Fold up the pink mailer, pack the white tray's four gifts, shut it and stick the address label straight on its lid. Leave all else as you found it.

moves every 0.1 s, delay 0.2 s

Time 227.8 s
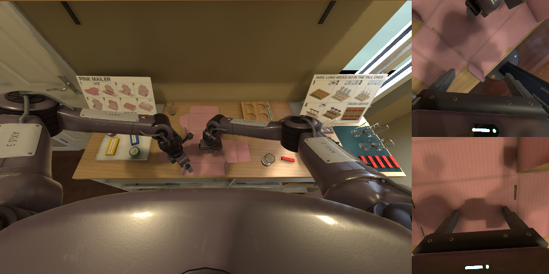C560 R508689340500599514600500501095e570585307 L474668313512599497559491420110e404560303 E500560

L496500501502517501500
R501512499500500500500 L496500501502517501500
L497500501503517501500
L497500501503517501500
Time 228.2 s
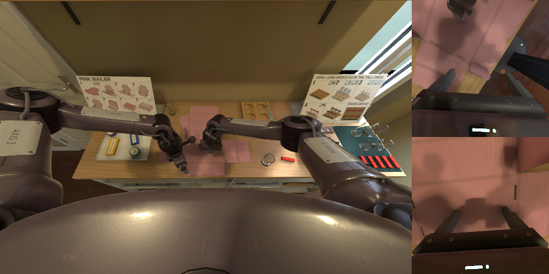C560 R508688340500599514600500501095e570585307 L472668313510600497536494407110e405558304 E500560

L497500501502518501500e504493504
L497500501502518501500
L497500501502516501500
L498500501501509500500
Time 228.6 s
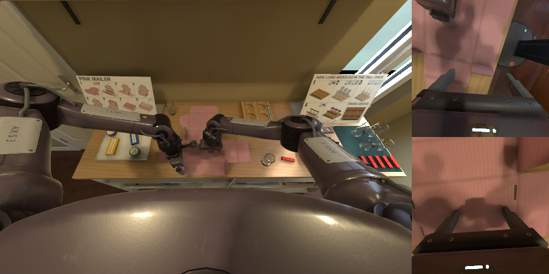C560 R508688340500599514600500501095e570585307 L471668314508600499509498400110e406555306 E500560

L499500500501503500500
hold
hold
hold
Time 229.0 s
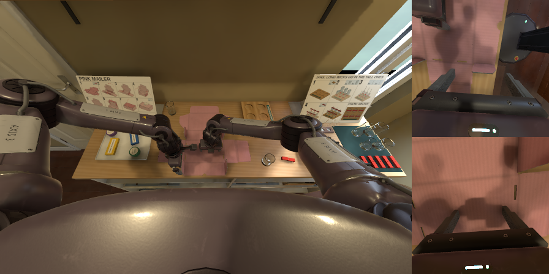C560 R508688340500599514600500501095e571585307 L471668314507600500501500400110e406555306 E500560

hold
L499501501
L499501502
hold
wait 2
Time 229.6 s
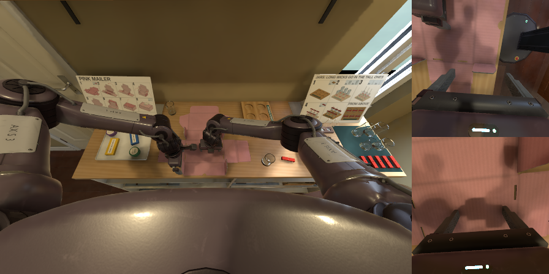C560 R508688340500599514600500501095e570585307 L470668314507600500501500400110e406555305 E500560

L500512500
L500524500
L499528500
L499526501
L500522504e503519497
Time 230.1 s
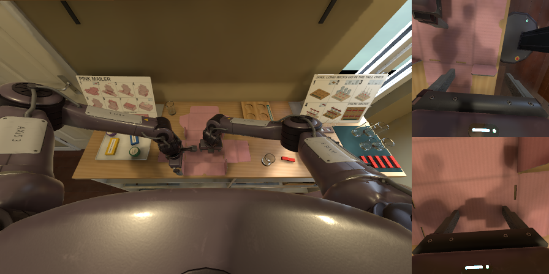C560 R508688340500599514600500501095e570585307 L470673314507600500501500400110e407558306 E500560

L500516507
L500502508
L500489508
L500482510
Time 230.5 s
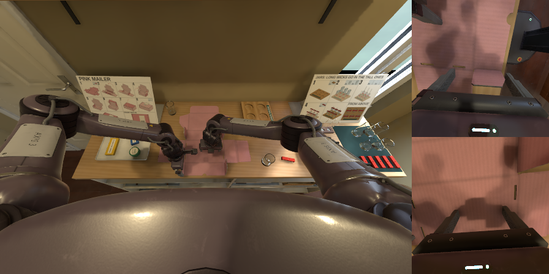C560 R508688340500599514600500501095e571585307 L470683316507600500501500400110e409565305 E500560

L500480515
L500479521502499500500
R501512499 L499479526505499500500
L499482530507499500500
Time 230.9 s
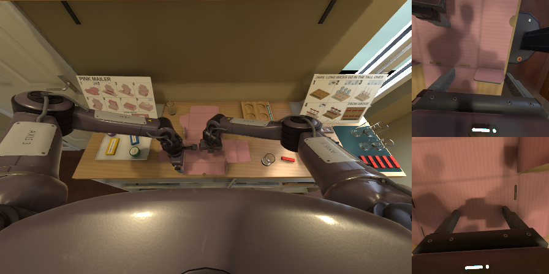C560 R508688340500599514600500500095e570585307 L470676320507600499500499400110e408561306 E500560

L500487534508499500500
L500494536510500501500e503494503
L500499536510500501500e505495504
L498507532e507501504
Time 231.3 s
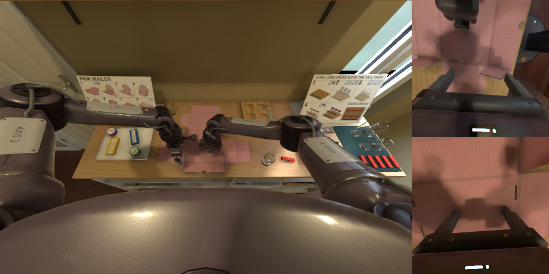C560 R508688341500599514600500500096e570585308 L470668331507600506501506400110e408557307 E500560

L498512527e507507503
L498514519504500500500e505506502
L498513511
L498511505
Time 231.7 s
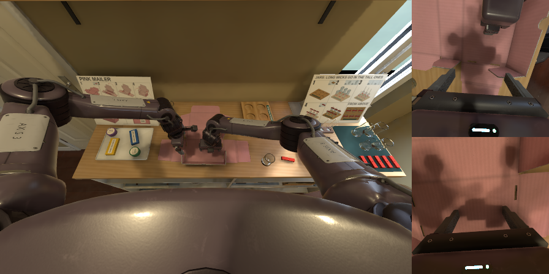C560 R508688340500599514600500500096e570585307 L470668343507599510501510401109e411557309 E500560

L498509503
L498504511499500501500
L497499523495500501500
L499495536495500500500
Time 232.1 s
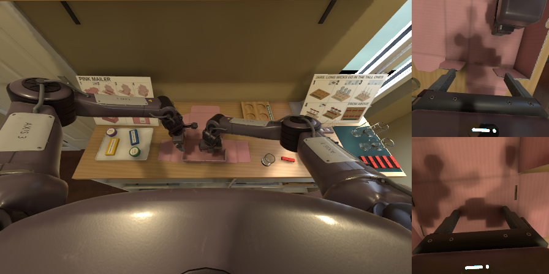C560 R508688340500599514600500500096e570585307 L470669346507599510501510401109e413557309 E500560

L500497540496500500500
L500510531497500500500
L500524518498500500500
L500530506499500500500
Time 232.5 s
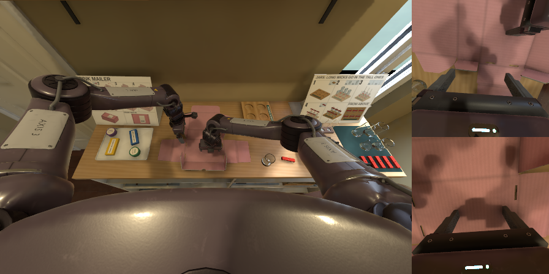C560 R508688340500599514600500500096e570585306 L470668359507600503502503400110e422558312 E500560

L500527498499500500500
L500516496
L499505498
hold
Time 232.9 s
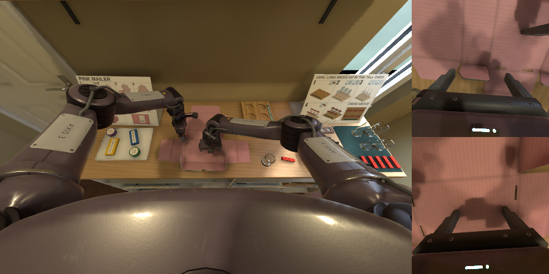C560 R508688339500599514600500500096e570585306 L470679363507600499501499400110e431566313 E500560

hold
L501507498500502500500
L502512496500503500500
L502503494
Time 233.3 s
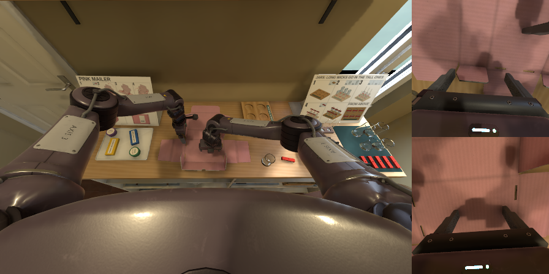C560 R508688340500599514600500500096e570585306 L470680362507600500501499400110e431567313 E500560

L500489494e492489501
L500482490
L499479486
L499479480497500500500
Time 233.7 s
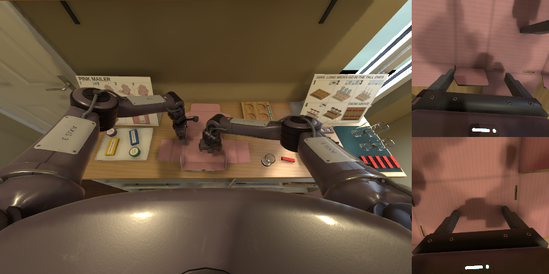C560 R508688339500599514600500500096e570585306 L470680360507600500499500400110e428564313 E500560

L499481475495500500500
L499483470491501500500
L498488465487501501500
L499493464486500501500
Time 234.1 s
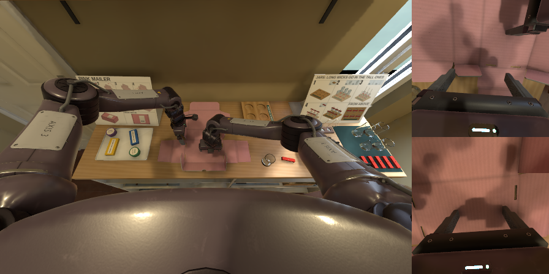C560 R508688339500599514600500501096e571585306 L470671355507600499499499400110e422559312 E500560

L499499464487500500500
L498505467488501500500e503503501
L498509472489500501500
L498511478491500501500
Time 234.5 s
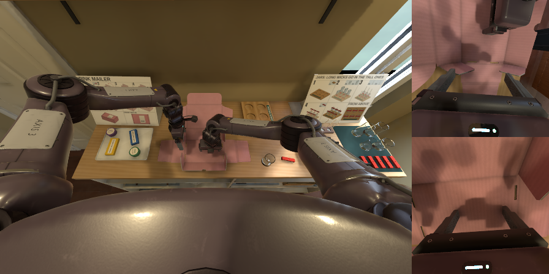C560 R508688340500599514600500501096e570585307 L470665341507598484499484401110e418556311 E500560

L498511484
L498510491
hold
hold
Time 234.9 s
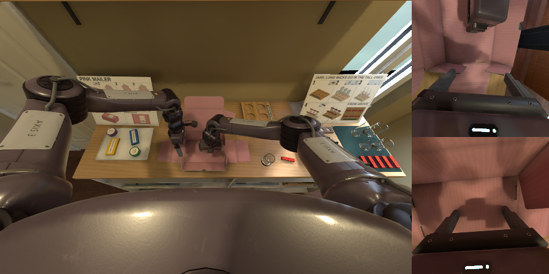C560 R508688340500599514600500501096e570585307 L470667334507597479498479402108e417558312 E500560

hold
L497509496497498500500
L497512493
L497513492497498501500
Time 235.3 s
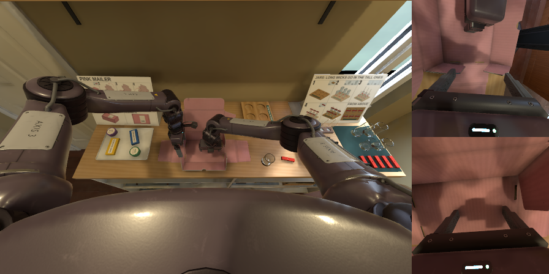C560 R508688340500599514600500501096e570585307 L470667334507597478498478402108e418558312 E500560

L497513493498499501500
L497513496500499500500
L498512498
L498510500499499501500
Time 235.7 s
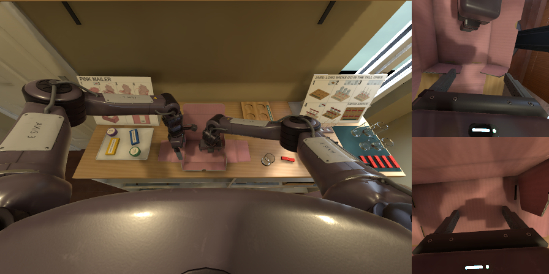C560 R508688341500599514600500501096e570585308 L470669331507597479500479402107e416559311 E500560

hold
hold
hold
L498506503501499500500
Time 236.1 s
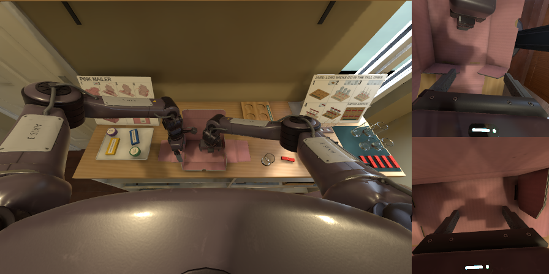C560 R508688341500599514600500501096e570585308 L470671329507598480500480402106e415560311 E500560

L498505503503499500500
L499504505504499500500
L499503507505499500500
L500502510505499500500
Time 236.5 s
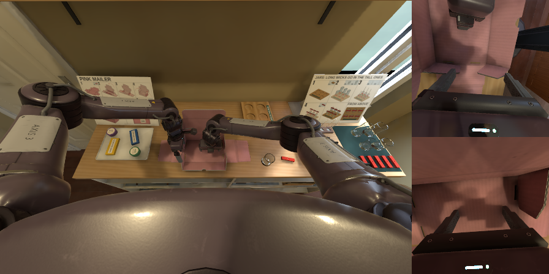C560 R508688340500599514600500501096e570585307 L470671329507599484500484401108e413560309 E500560

R503509498500500500460 L499502514505500500500
R502497498499500499460 L499503515505500500500
R502481498498500498460e502491505 L500504515505500500500
R500462499499500498500e504482509 L500505514505500500500
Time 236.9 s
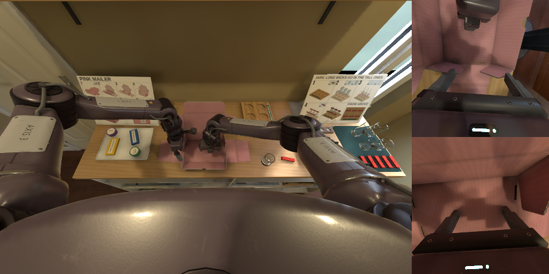C560 R508688340500599514600500501096e570585307 L470669333507600493500493400109e411558308 E500560

R503452499498501497460e505479510 L500506511504500500476
R513454499497501497460e510480507 L500509506
R525461500497500496460e516477506 L500511501499500500460
R539476501497500496460e524478502 L500514498498500500460
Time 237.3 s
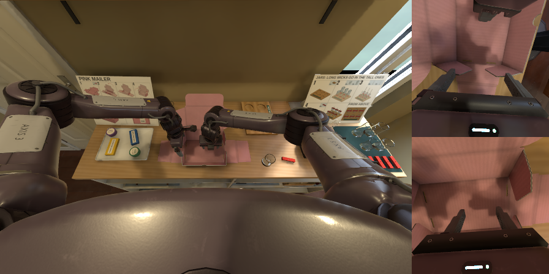C560 R509674339503599512600497500061e572579309 L470668338507600501501501400110e411557307 E500560

R549492501497500496460e529479498 L500516497498501501460
R554499502497500497460e532483494 L499518498497501501460
R553501502497501497500e532489490 L499518498496500500460
R552503501497501497500e531493487 L499516499496500500468
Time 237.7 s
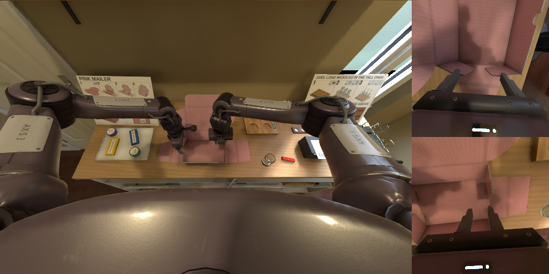C560 R527663339509599508600491501019e587568309 L470670339507600502501502400074e412559308 E500560

R551505501498500497500e527496486
R548512500498500497500e522498487
R546520499498500497500
R541528499498500496500
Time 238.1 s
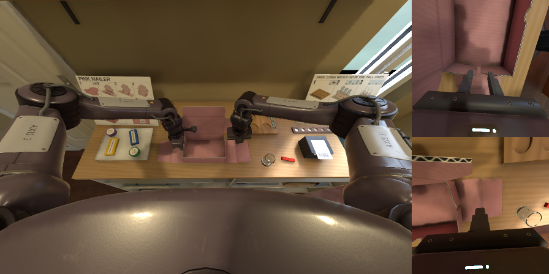C560 R550665340513599504599487500000e599565303 L470672338507600498500498400032e413560308 E500560

R535531500498500497500
R528528500498500497500
R520521500
R510512500
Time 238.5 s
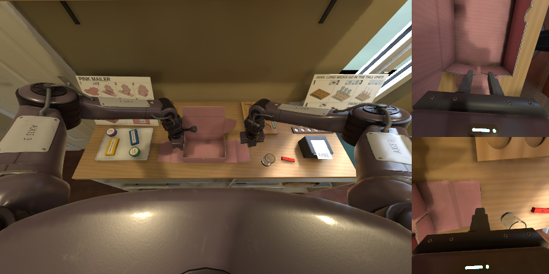C560 R567677340518598501598482501000e602569300 L469672338507600498500498400032e413560308 E500560

hold
hold
hold
hold
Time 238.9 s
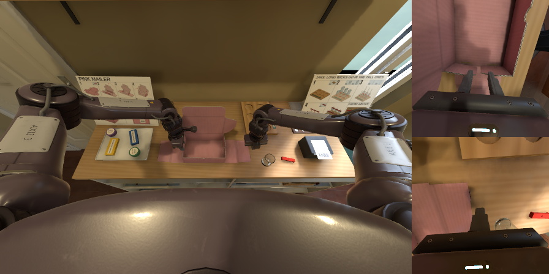C560 R571682340519598500598481501000e602570299 L469672338507600498500498400032e413560308 E500560

hold
R498500501
hold
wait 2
R499508499
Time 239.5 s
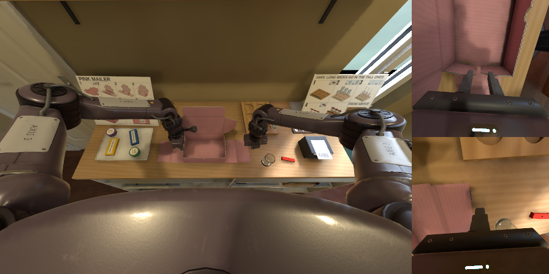C560 R571682340519598500598481501000e602570299 L470672338507600498500498400032e413560308 E500560

R498516499
R498517499 L498507500499500500500
R497513500 L498506500498500500500
R494508499
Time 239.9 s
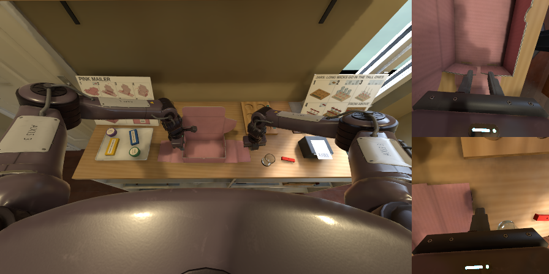C560 R570687340519598500598481501000e600573299 L469672338507600498500498400032e413560308 E500560

R491502500 L499506501498500500500
R490501500 L499506501498500500500
R493500500e494499505 L499506501498500500500
hold
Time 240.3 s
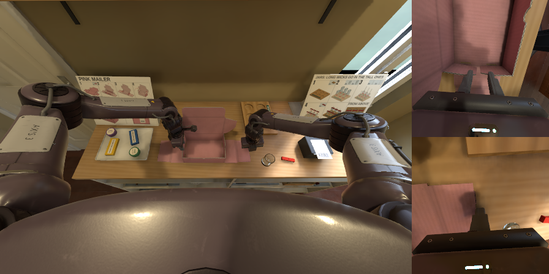C560 R569689340520598500598480501000e598575300 L469672338507600495500495400032e413560309 E500560

R493498501500500501500
R493491500
R492483500
R489476500
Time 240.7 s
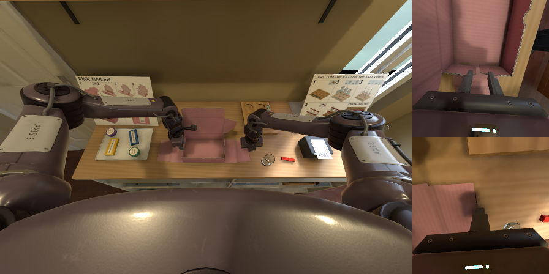C560 R568687340520598500598480500000e597573301 L469672338507600494500494400032e414560309 E500560

R484473500
R478475500
R476479500
R478486500
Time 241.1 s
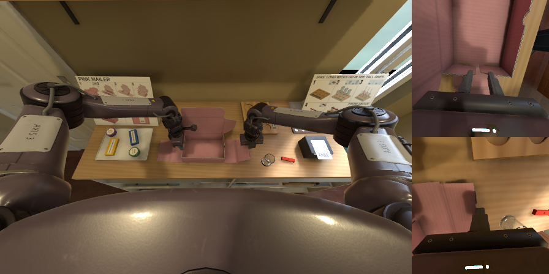C560 R563677340520598500598480500000e598570302 L469672338507600494500494400032e413560309 E500560

R486493500
R505502500
R523509500
R528518500e510503492
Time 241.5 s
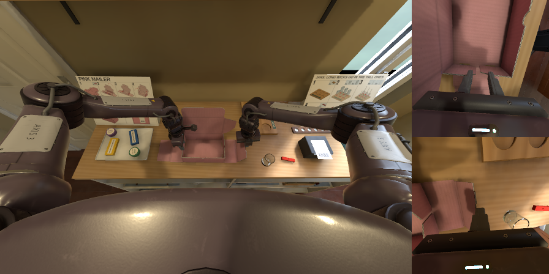C560 R559673340520598500598480500000e597569303 L470672338507600494500494400033e414560309 E500560

R522525499e502507496
R512528499e495511499
R502525499
R493514499
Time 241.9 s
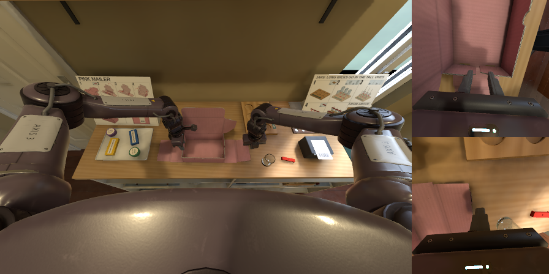C560 R570684340519598500598481500000e600571300 L470672338507600494500494400032e414560308 E500560

R489501500
R487486500500500501500 L498506499
R485476500500500502500
R479474500500500505500
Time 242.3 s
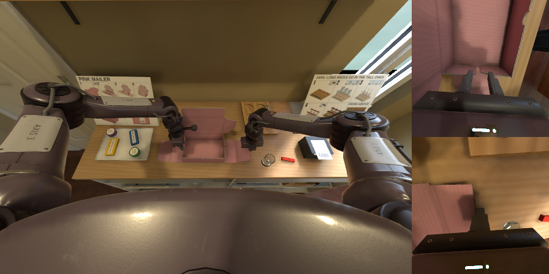C560 R567685340519598500598481500000e598573300 L470672338507600494500494400032e414560308 E500560

R475476500500500506522
R476481500502500508500
R479485500504500509540
R482484500506500510540e517491490
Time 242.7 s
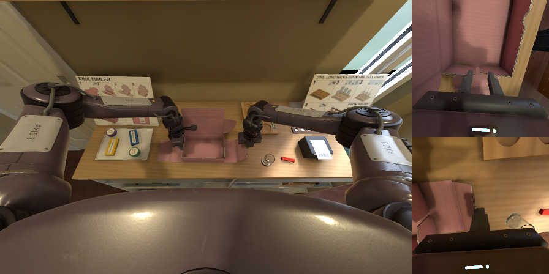C560 R559676340512599500599488500000e600570300 L470672338507600494500494400032e414560309 E500560

R485482500508499511529
R491488500505499507500
hold
R498499500500500501500
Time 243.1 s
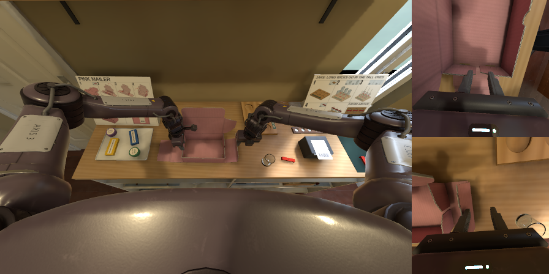C560 R552669340497599510600503500044e608566295 L469672338507600494500494400033e414560309 E500560

hold
hold
R488493500504501505522
R478487500508502510540
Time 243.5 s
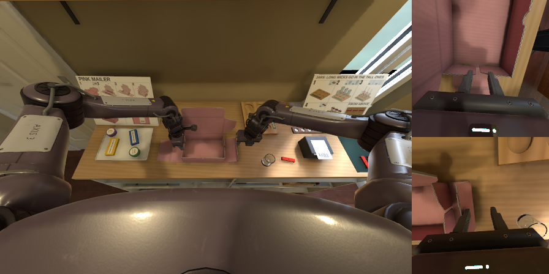C560 R552669340496599510600504500044e609566294 L470672338507600494500494400032e414560309 E500560

R475489500508502512540
R475496501507502513540
R475503501507501514540
R477507501507502513500
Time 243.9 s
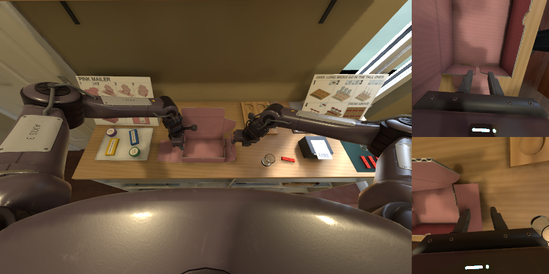C560 R543665341480596522598521499052e614567289 L470672338507600494500494400033e414560309 E500560

R480507500506502511500
R484505500505502510500e502506494
R486505500505502509500
R486505500506502508484
